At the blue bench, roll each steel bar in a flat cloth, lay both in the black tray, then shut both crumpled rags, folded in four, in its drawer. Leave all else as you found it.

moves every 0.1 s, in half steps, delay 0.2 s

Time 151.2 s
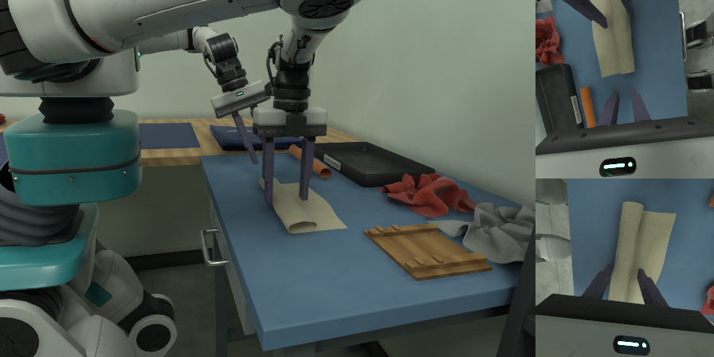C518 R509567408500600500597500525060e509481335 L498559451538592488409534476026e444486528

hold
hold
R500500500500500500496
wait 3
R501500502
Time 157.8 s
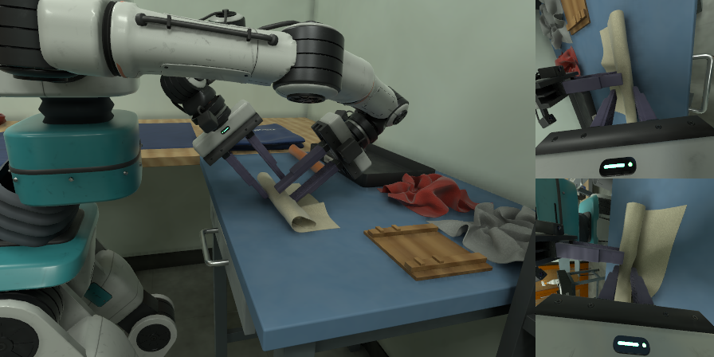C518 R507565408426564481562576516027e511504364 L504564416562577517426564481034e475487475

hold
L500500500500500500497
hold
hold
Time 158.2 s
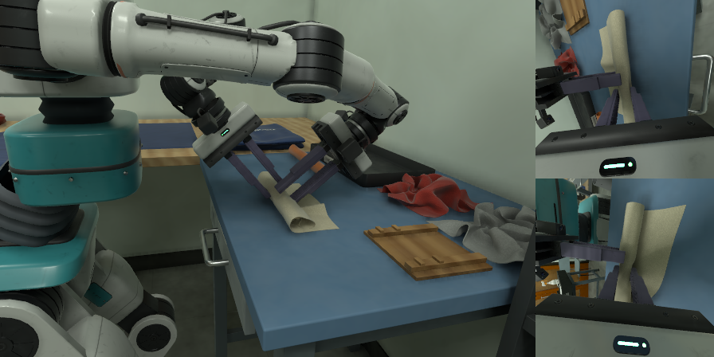C518 R508565408426565481563576516027e511504364 L504565416562577516426564480024e475488475

L501498502499500498490
L501498502499500498490
L503498501502500499490
L503498501502498499490
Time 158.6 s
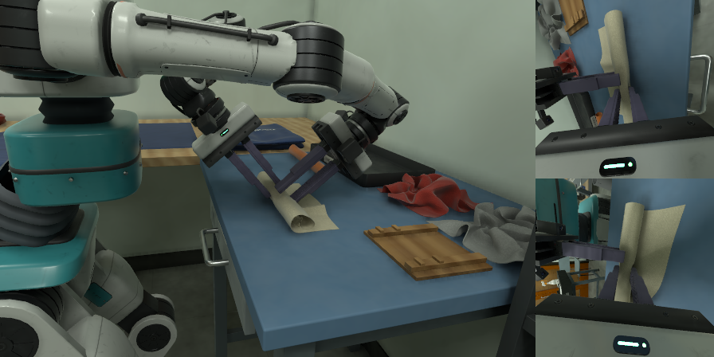C518 R508565408426564481562577516027e511504364 L504565416562577516425564481021e475488475

L503498501499498498490
hold
hold
R497498499500498500510
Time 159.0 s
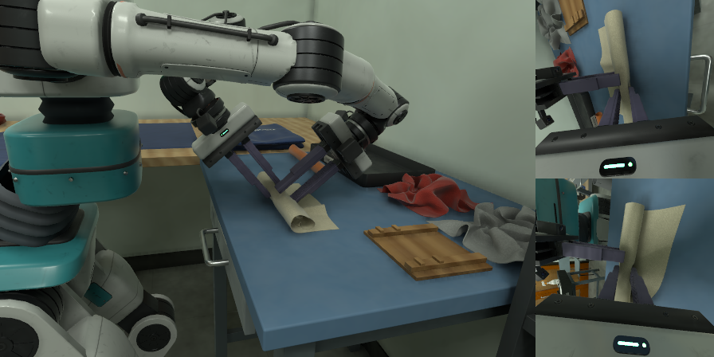C518 R508565408426564481562576516027e511504364 L504565416562577516425564481021e475488475

R496498501500498500508
R494496499501500502500
R494496499501500502511
R494496499
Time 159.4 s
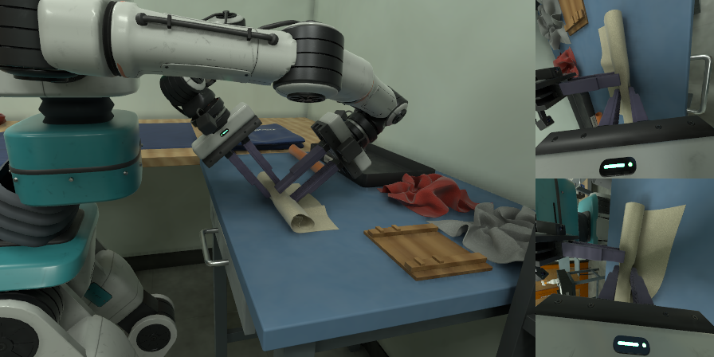C518 R507565408426564480563576516030e511503364 L504565416562577516425564480020e475488475

R497498499501500502505
R500494500501500502500
R506492501502500499500
R511484502502502496500
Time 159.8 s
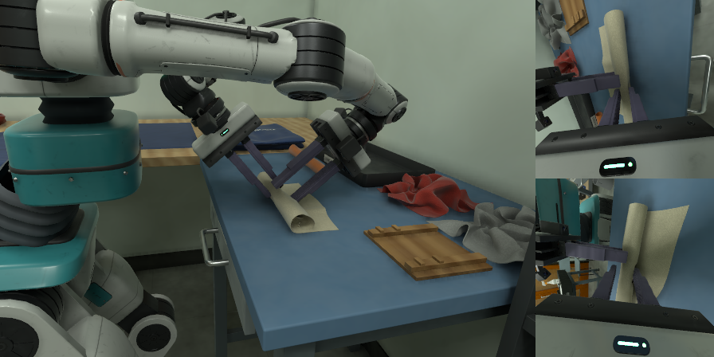C518 R507564408426565481562576516040e511503363 L504565416562577516426564480020e475488475

R513480501504502495500
R514480500506502494500e503474491
R515484497504504492500e503474483 L500498500500500500500
R514484493505504489500 L500498500499500503500
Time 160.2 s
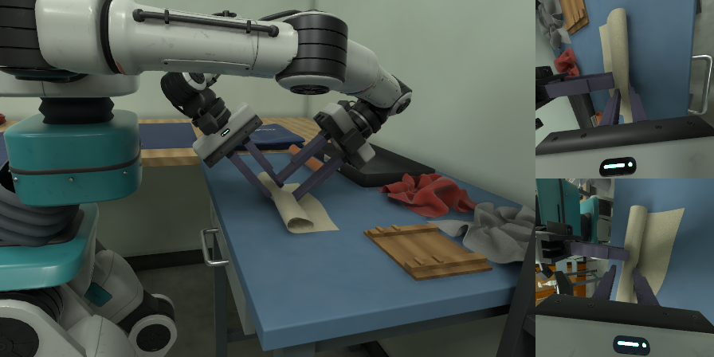C518 R510561408428568484565574517040e512499362 L504565416562577516426564480020e475488475

R513488487508504487500 L500498500497500509500
R514488478510504483500 L501498502495500518500
R514488471511504481497 L503498501494500523500
R514488467513506477500 L503500501493500529500
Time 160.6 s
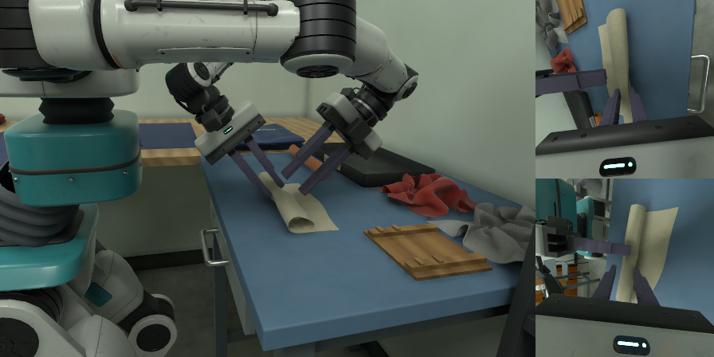C518 R513558405435575490573566519040e512494352 L504565417556582515421558479020e474488478

R514490464513506477500 L501500502491500530500
R513492462513504477500 L500500500491500530500
R513492465512502478500 L500500500492502527500
R508494466510502479500 L499500498494502523500
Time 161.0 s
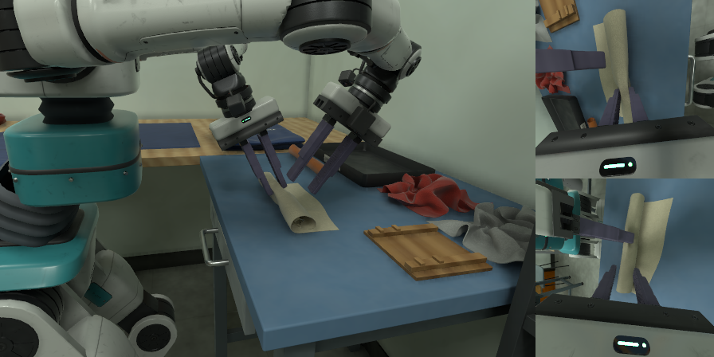C518 R516556397450586500584549522037e510488334 L505565417536593510410537476021e473489484

R505496465511502481500 L498500501495500521500
R506496462511502481500 L497500502495500521500
R506498462511502481500 L495500503495500518500
R504498466511502481503 L493500504495500518500
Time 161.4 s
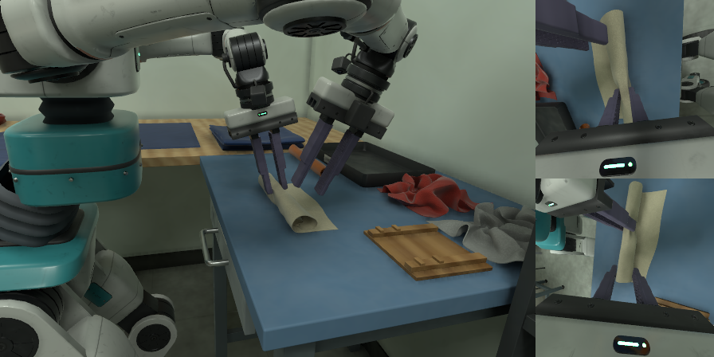C518 R517555389464593508591533524037e504486319 L505565417519598505405520475021e473492486

R502498467509502482500 L493500504495500518500
R500498471508500483500 L493500504496500519500
R497500478506500484503 L494500506495500521500
R496500483504500488500 L493500504494500523500
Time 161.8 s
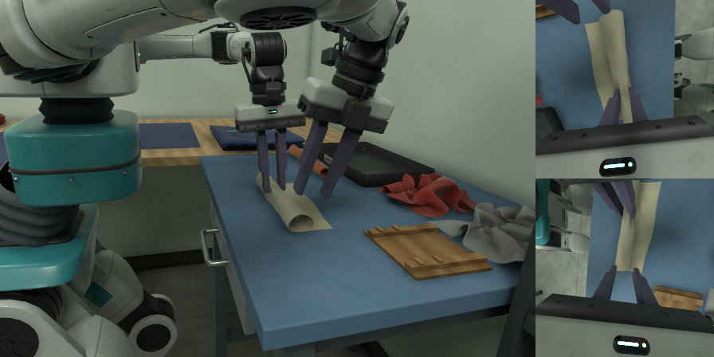C518 R518554382480597516595516525041e497487306 L503565418503600501403503475020e473494487

R495500486502500489500 L493498504494500523500
R495500489504500488500 L491498504494500523500
R492500491504500488504 L489496505493500526500
R490498492503500491500 L489496505493500529500
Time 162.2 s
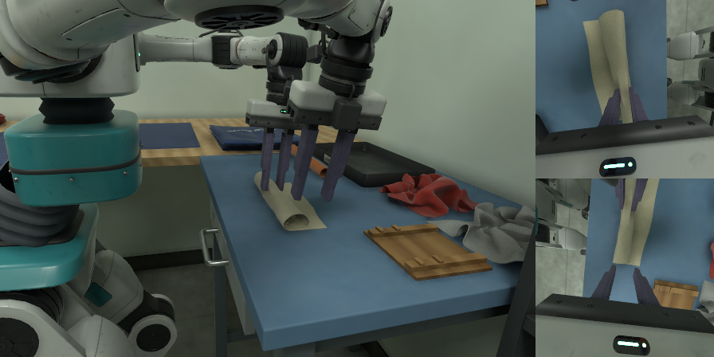C518 R517554379489598519597506525045e491488299 L501565419484599496405484475020e473497486

R493500493503500493500 L489496505492500527500
R494500494501500494500 L488496503493500526500
R492500496 L489498502495500525500
R492500498 L491498501493500526500
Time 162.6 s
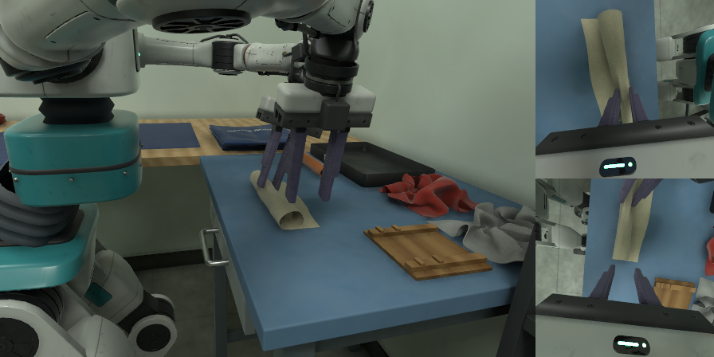C518 R515554378494598520597501525045e488488296 L499565420467594491409465476020e474501483

R494500499500500500503 L491498501493500526500
R494502499 L489500502493500526500
R493502500500500500504 L488500501493500526500
R494502502 L489500502493500526500
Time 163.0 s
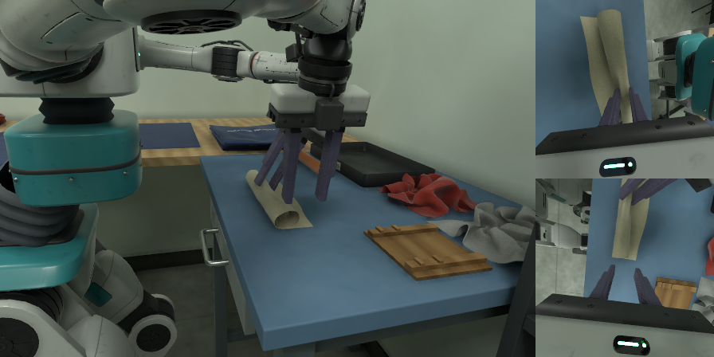C518 R514554377495598520597500525045e487489295 L497565420449585486418447478021e474505478

R494502502 L489500502493500526500
R494502502 L490502499494500523500
R494502502 L490502499496502519500e502502453
Re500492500 L491502501498502516500e501488458
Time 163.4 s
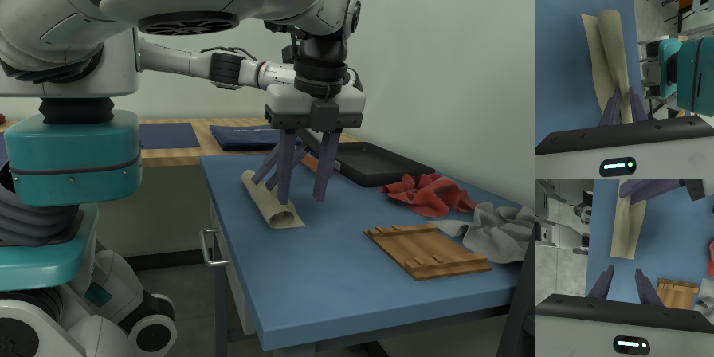C518 R512555378495598520597500525049e487489295 L495565420433572482430431481021e475509469

R498500501 L497502502498500508500e503484469
R498500501 L500500500498500504500
hold
hold
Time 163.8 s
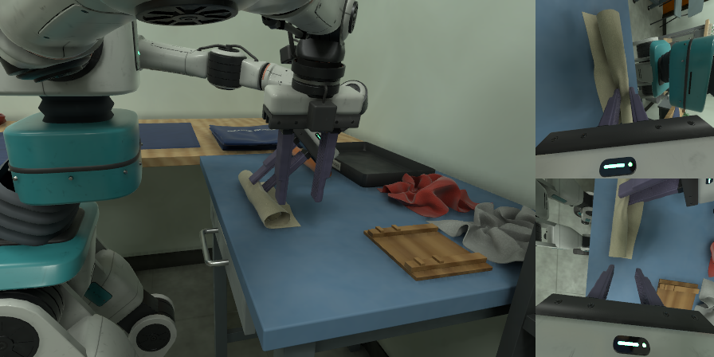C518 R512555378495598520597500525049e487487295 L494565420428566481436425483021e475507462

hold
L498500501500500500510
L497500499500500500508
L497498499
L497496499500500500509
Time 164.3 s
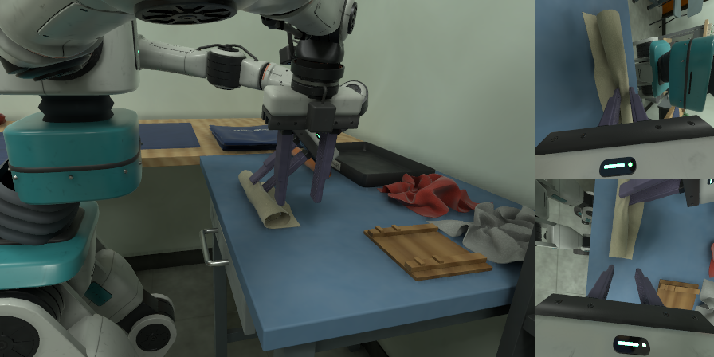C518 R512555378495598520597500525049e487487295 L494565420428566481436425483021e475507462

L497496499
L497496499500500500506
L501492502
L504488502501500497509
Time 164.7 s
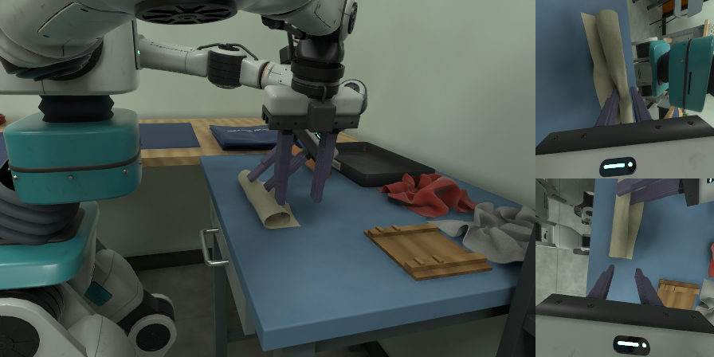C518 R512555378495598520597500525049e487487295 L494564420428566481436425483029e475506464

L508484504503500493500
L512482507503500491500
L514482507502500489500
L514484507504500488504
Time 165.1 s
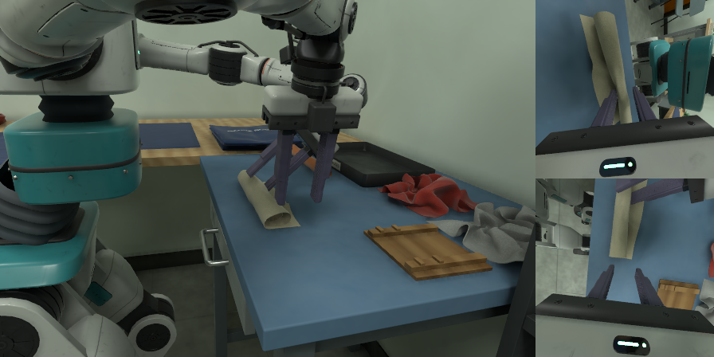C518 R512555378495598520597500525049e487487295 L495561421430569482433428482038e475503466

L513486513503498486500
Re500502500 L512488518503498483500e497466546
L513490527503498479500e495462557
L512492535503498476500e486458569
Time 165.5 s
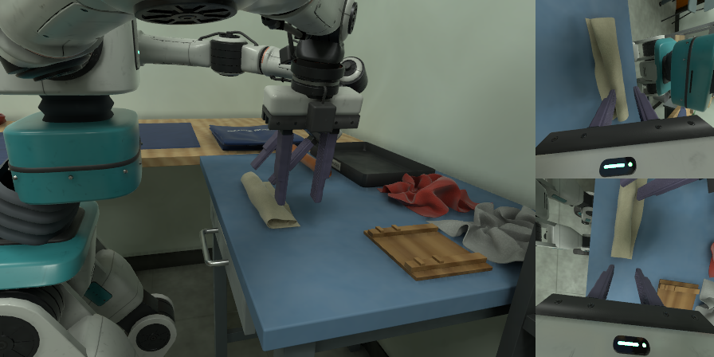C518 R512555378495598520597500525049e487488295 L498558423438576483426435480042e475497473

L512492543502498474500
L510490547501498473500
L510490547500496471500
L510492547501496473503
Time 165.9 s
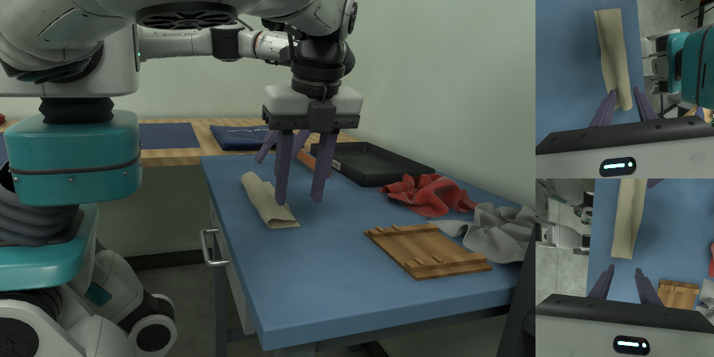C518 R512555378495598520597500525049e487488295 L500556431453587484416451478042e472488489

L509494545500498476500
R500500500 L506494542500498478500
L505494533500498483500
L504496524501500487500
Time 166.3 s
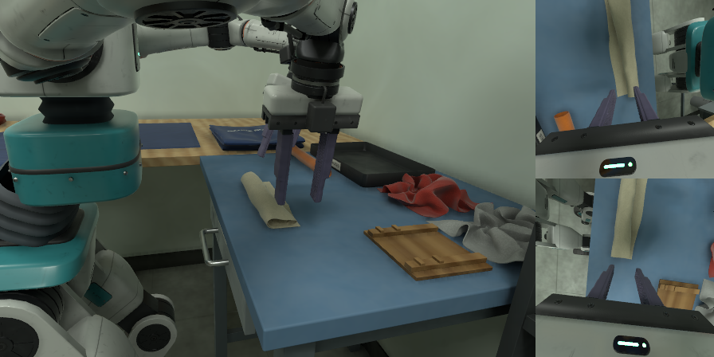C518 R512555378495598520597500525049e487488295 L502555441472595484408469476044e465483503

L503498512502500492500
L502500503501500497500
hold
hold
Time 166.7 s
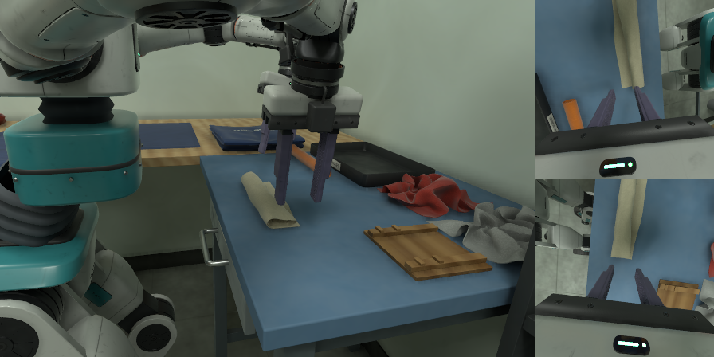C518 R512555378495598520597500525049e487488295 L503554445481597484406477475045e462481507

R497500509497500499503 L497502507499500496500
R491502518496500498505 L495502513499500491500
R486504526494500499500 L493502519498498487500
R486504529494500499507 L492502520499498484497
